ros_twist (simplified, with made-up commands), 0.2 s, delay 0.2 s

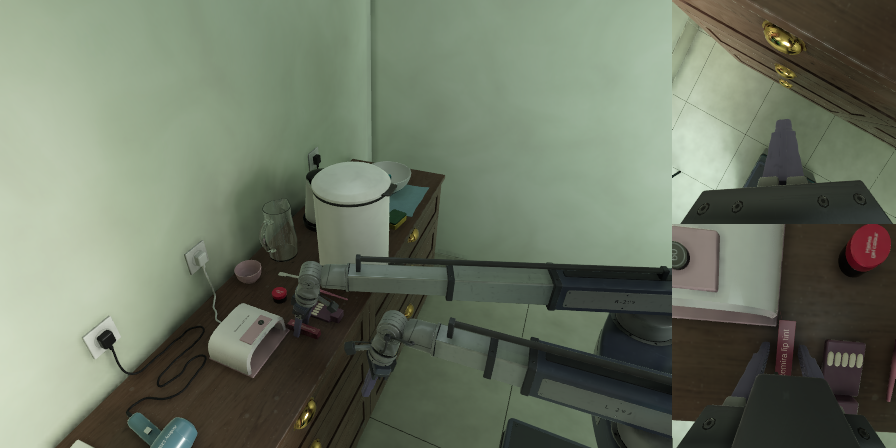R 921 121 17, 24 0 -97, 0 -100 0, 42. L 652 240 20, 23 16 -96, 56 -83 0, 0. Camera 362 858 1020, 40 -72 -57, -89 -46 -5

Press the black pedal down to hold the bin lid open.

right_twist: {linear: {x: -0.002, y: 0.003, z: 0.004}, angular: {x: 0.00, y: 0.00, z: 0.01}}
right_gripper: {position: 0.036}
left_twist: {linear: {x: 0.000, y: 0.000, z: 0.000}, angular: {x: 0.00, y: 0.00, z: 0.00}}
left_gripper: {position: 0.000}
